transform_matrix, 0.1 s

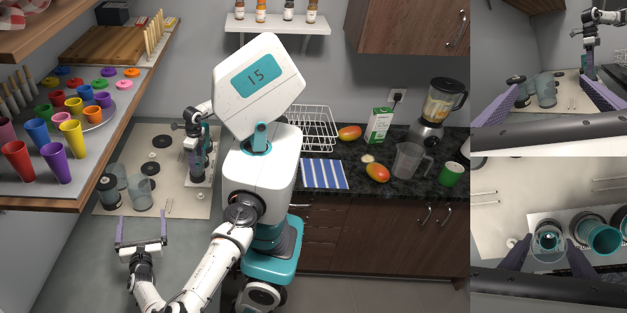R 388 -231 110, 0 0 -100, 0 -100 0, 69. L 423 172 188, 47 -88 0, -88 -47 0, 128. Base. Camera -104 815 1105, 22 -74 -64, -96 -29 1
right matrix: 1.000 0.001 -0.001 0.388 0.001 -1.000 -0.003 -0.231 -0.001 0.003 -1.000 0.110; gripper: 0.069
left matrix: -0.003 -0.883 0.469 0.423 -0.001 -0.469 -0.883 0.172 1.000 -0.003 0.001 0.188; gripper: 0.128
base: 0.000 0.000 0.000

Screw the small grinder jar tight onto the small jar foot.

right matrix: 0.895 -0.445 -0.002 0.388 -0.445 -0.895 -0.003 -0.231 -0.001 0.003 -1.000 0.111; gripper: 0.063
left matrix: -0.004 -0.883 0.469 0.422 -0.001 -0.469 -0.883 0.172 1.000 -0.003 0.001 0.188
